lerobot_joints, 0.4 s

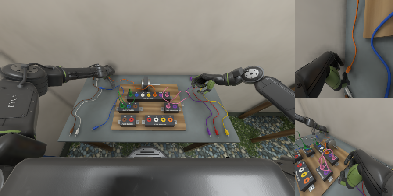R joints 31 71 -34 103 110 -56 0, 435 -260 151, -25 54 -81, 91 42 0, 12, tips 17 28 107, 17 66 108, 7 43 74, -10 40 66, -21 39 59. L joints 85 34 -123 66 37 -30 32, 675 313 22, 31 54 -78, -83 56 6, 11, tips 17 -28 106, 17 -66 107, 6 -43 74, -10 -40 66, -22 -39 59. Torso joints 427. Base. Head 0 56. Camera 94 -1 583, 56 0 -83, 0 -100 0
{"right_j1.pos": 31.3, "right_j2.pos": 70.8, "right_j3.pos": -34.2, "right_j4.pos": 102.9, "right_j5.pos": 110.1, "right_j6.pos": -55.9, "right_j7.pos": -0.1, "right_grip.pos": 12, "right_thumb_x.pos": 17.4, "right_thumb_y.pos": 27.7, "right_thumb_z.pos": 106.7, "right_index_x.pos": 17.4, "right_index_y.pos": 66.0, "right_index_z.pos": 107.9, "right_middle_x.pos": 6.6, "right_middle_y.pos": 43.1, "right_middle_z.pos": 74.3, "right_ring_x.pos": -9.9, "right_ring_y.pos": 40.1, "right_ring_z.pos": 65.9, "right_little_x.pos": -21.5, "right_little_y.pos": 38.8, "right_little_z.pos": 59.2, "left_j1.pos": 85.2, "left_j2.pos": 33.8, "left_j3.pos": -122.7, "left_j4.pos": 66.2, "left_j5.pos": 37.2, "left_j6.pos": -30.4, "left_j7.pos": 32.3, "left_grip.pos": 12, "left_thumb_x.pos": 17.1, "left_thumb_y.pos": -28.2, "left_thumb_z.pos": 106.1, "left_index_x.pos": 17.4, "left_index_y.pos": -66.0, "left_index_z.pos": 107.4, "left_middle_x.pos": 6.5, "left_middle_y.pos": -43.3, "left_middle_z.pos": 74.2, "left_ring_x.pos": -9.8, "left_ring_y.pos": -40.3, "left_ring_z.pos": 66.1, "left_little_x.pos": -21.7, "left_little_y.pos": -39.4, "left_little_z.pos": 59.3, "t1.pos": 426.8, "forward.pos": 0.0, "left.pos": 0.0, "turn_left.pos": 0.0, "pan.pos": 0.1, "tilt.pos": 56.1}

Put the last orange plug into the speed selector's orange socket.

{"right_j1.pos": 31.3, "right_j2.pos": 70.8, "right_j3.pos": -34.2, "right_j4.pos": 102.9, "right_j5.pos": 110.1, "right_j6.pos": -55.9, "right_j7.pos": -0.1, "right_grip.pos": 12, "right_thumb_x.pos": 17.3, "right_thumb_y.pos": 27.6, "right_thumb_z.pos": 106.7, "right_index_x.pos": 17.9, "right_index_y.pos": 65.5, "right_index_z.pos": 107.8, "right_middle_x.pos": 6.2, "right_middle_y.pos": 43.0, "right_middle_z.pos": 73.6, "right_ring_x.pos": -10.0, "right_ring_y.pos": 40.6, "right_ring_z.pos": 65.8, "right_little_x.pos": -21.2, "right_little_y.pos": 38.9, "right_little_z.pos": 58.8, "left_j1.pos": 83.6, "left_j2.pos": 33.4, "left_j3.pos": -122.2, "left_j4.pos": 64.9, "left_j5.pos": 35.9, "left_j6.pos": -29.4, "left_j7.pos": 32.8, "left_grip.pos": 12, "left_thumb_x.pos": 17.1, "left_thumb_y.pos": -27.3, "left_thumb_z.pos": 105.9, "left_index_x.pos": 17.5, "left_index_y.pos": -66.3, "left_index_z.pos": 107.3, "left_middle_x.pos": 6.5, "left_middle_y.pos": -43.5, "left_middle_z.pos": 73.8, "left_ring_x.pos": -9.7, "left_ring_y.pos": -40.3, "left_ring_z.pos": 65.7, "left_little_x.pos": -21.5, "left_little_y.pos": -39.4, "left_little_z.pos": 59.3, "t1.pos": 426.8, "forward.pos": 0.0, "left.pos": 0.0, "turn_left.pos": 0.0, "pan.pos": 0.1, "tilt.pos": 55.9}
